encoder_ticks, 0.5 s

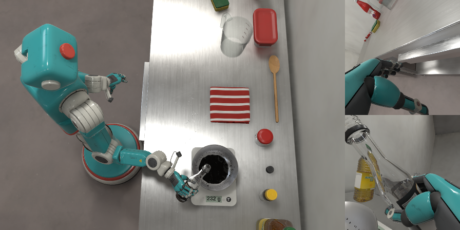R joints -9 11 61 108 -43 -37 98, 147 -539 1022, 48 -77 -43, -51 -64 58, 28, tips 10 10 81, 14 48 83, 3 47 82, -8 49 80, -18 54 72. L joints 13 2 -68 130 -27 -115 54, 204 -39 946, 0 0 -100, -100 0 0, 63, tips 10 8 81, 14 -69 82, 3 -70 83, -8 -70 80, -19 -69 68. Torso joints 433. Camera 35 -562 2162, 20 22 -95, 73 -68 -1
1943,2177,2738,3281,1556,1622,3168,28,10,10,81,14,48,83,3,47,82,-8,49,80,-18,54,72,2202,2072,1271,3529,1746,736,2665,63,10,8,81,14,-69,82,3,-70,83,-8,-70,80,-19,-69,68,433

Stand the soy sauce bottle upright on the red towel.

2042,2233,2589,3396,1717,1476,3123,13,11,31,77,14,38,81,3,38,79,-8,44,79,-18,53,72,2201,2073,1270,3528,1746,737,2666,63,10,8,81,14,-69,82,3,-70,83,-8,-70,80,-19,-69,68,434
